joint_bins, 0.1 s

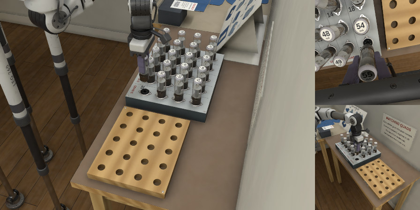R joints -66 96 76 135 76 96 109, 567 -16 157, 0 0 -100, -1 -100 0, 29. Torso joints 616. Base. Camera 879 -885 861, -21 69 -69, 96 28 -1

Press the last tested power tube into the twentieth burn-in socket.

128 128 128 128 128 128 128 50 128 128 128 128
